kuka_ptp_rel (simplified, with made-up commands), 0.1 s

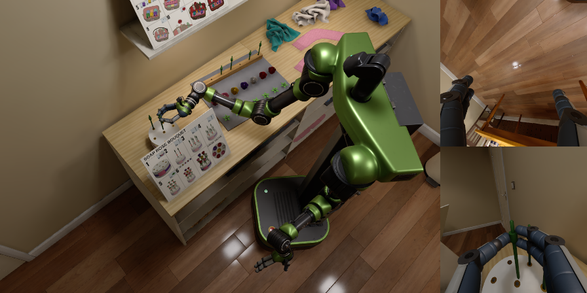R joints 22 22 82 83 -81 20, 754 -284 1040, 95 29 -11, 29 -96 0, 6, tips 0 -13 145, 12 11 146, -12 10 146. L joints 33 -23 126 -28 -108 -33, 282 427 804, 33 34 -88, -94 6 -33, 126, tips 0 75 145, 12 -74 147, -12 -74 147. Torso joints 605. Base. Camera 546 596 2367, -4 -46 -88, -100 8 1

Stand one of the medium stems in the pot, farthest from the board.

R: PTP_REL {A1 -0.63, A2 1.85, A3 -2.99, A4 0.32, A5 -0.59, A6 -1.24}
R: GRIP(0.0)
